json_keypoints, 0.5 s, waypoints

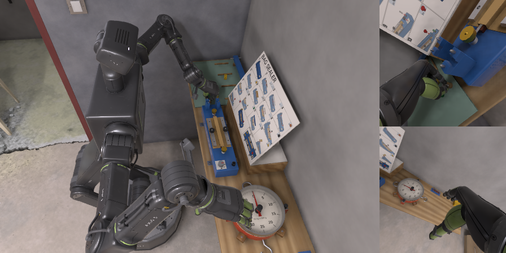R 343 -478 429, 0 0 -100, 100 0 0, 96, tips 15 -12 123, 21 106 124, 4 106 125, -13 107 122, -28 104 102. L 422 290 31, 2 26 -97, -100 9 0, 0, tips 15 -38 124, 16 -54 126, 7 -44 72, -10 -40 63, -21 -39 57. Base. Camera 233 -730 1095, 5 62 -79, 100 -5 3
{"right": {"points": [342.5, -477.7, 548.7, 284.5, -477.9, 428.7, 400.5, -477.7, 428.7], "thumb": [15.0, -12.0, 123.1], "index": [21.1, 105.6, 124.2], "middle": [4.0, 106.3, 125.3], "ring": [-12.5, 106.7, 121.6], "little": [-28.1, 104.4, 102.2]}, "left": {"points": [419.3, 259.5, 147.0, 411.8, 291.3, 31.1, 431.7, 289.5, 31.0], "thumb": [14.8, -37.6, 123.8], "index": [16.3, -53.8, 125.6], "middle": [6.7, -43.5, 71.5], "ring": [-9.6, -39.9, 63.5], "little": [-20.8, -39.2, 57.3]}, "base": [0.0, 0.0, 0.000]}

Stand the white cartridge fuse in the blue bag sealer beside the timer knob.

{"right": {"points": [342.6, -477.7, 548.7, 284.6, -478.0, 428.7, 400.6, -477.8, 428.7]}, "left": {"points": [419.4, 259.6, 154.4, 411.9, 291.4, 38.5, 431.8, 289.7, 38.4], "thumb": [15.9, -46.8, 121.5], "index": [17.6, -43.7, 122.9], "middle": [6.7, -43.6, 65.6], "ring": [-9.5, -39.9, 58.0], "little": [-20.6, -39.3, 53.3]}, "base": [0.0, -0.1, 0.000]}
